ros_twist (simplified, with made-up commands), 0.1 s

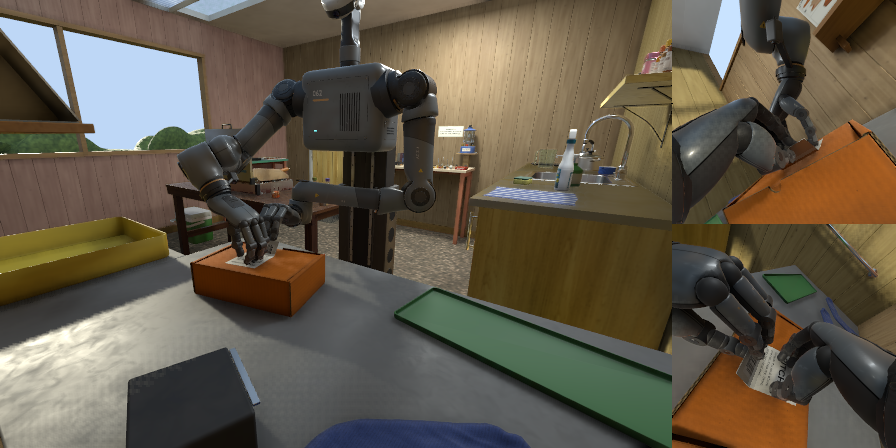R 525 19 90, -2 1 -100, -6 100 1, 33, tips 17 22 123, 26 72 125, 6 72 124, -15 72 121. L 465 8 105, 80 27 -53, -50 -19 -85, 6, tips 17 -33 123, 24 -55 125, 6 -57 125, -14 -57 121. Base. Camera 966 524 339, -82 -51 -27, -53 85 1

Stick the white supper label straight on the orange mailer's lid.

right_twist: {linear: {x: 0.000, y: 0.000, z: 0.000}, angular: {x: 0.00, y: 0.00, z: 0.00}}
right_gripper: {position: 0.034}
right_thumb: {thumb_x: 0.005, thumb_y: -0.008, thumb_z: 0.013}
right_index: {index_x: 0.000, index_y: 0.000, index_z: 0.000}
right_middle: {middle_x: 0.000, middle_y: 0.000, middle_z: 0.000}
right_ring: {ring_x: 0.000, ring_y: 0.000, ring_z: 0.000}
left_twist: {linear: {x: -0.023, y: -0.010, z: -0.006}, angular: {x: 0.00, y: 0.00, z: 0.00}}
left_gripper: {position: 0.022}
left_thumb: {thumb_x: -0.002, thumb_y: 0.024, thumb_z: 0.000}
left_index: {index_x: 0.000, index_y: 0.000, index_z: 0.000}
left_middle: {middle_x: 0.000, middle_y: 0.000, middle_z: 0.000}
left_ring: {ring_x: 0.000, ring_y: 0.000, ring_z: 0.000}
cmd_vel: {linear: {x: 0.000, y: 0.000}, angular: {z: 0.00}}
